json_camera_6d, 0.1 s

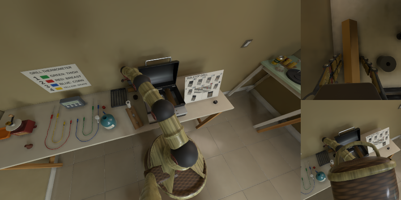R -179 -144 1180, 22 48 85, 23 82 -52, 67. Base. Camera 952, 0 -53 -85
{"arm": {"position": [-0.179, -0.144, 1.180], "rotation": [0.949, -0.307, -0.073, 0.226, 0.823, -0.522], "gripper": 0.067}, "base": [0.000, 0.000, 0.000]}

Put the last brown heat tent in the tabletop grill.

{"arm": {"position": [-0.178, -0.143, 1.180], "rotation": [0.949, -0.307, -0.072, 0.226, 0.823, -0.522], "gripper": 0.028}, "base": [0.000, 0.000, 0.000]}
